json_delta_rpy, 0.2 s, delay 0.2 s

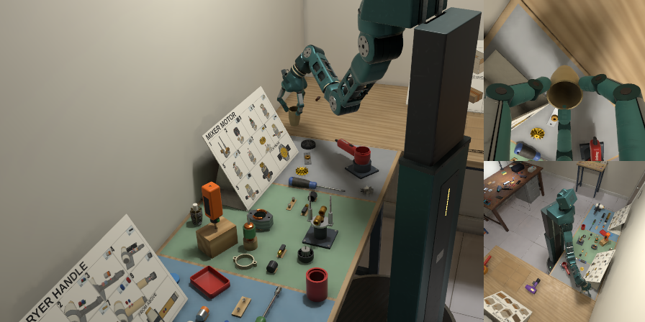R 558 -185 138, 6 -3 -100, -82 -58 -3, 42, tips 0 -29 152, 26 15 152, -26 15 152. Base. Camera -724 1381 1134, 61 -60 -52, -73 -68 -8

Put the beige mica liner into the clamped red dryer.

{"arm": {"position": {"x": -20.8, "y": -22.4, "z": 18.1}, "rotation": {"roll": -2.8, "pitch": -6.4, "yaw": -3.6}, "grip": 0.18}}
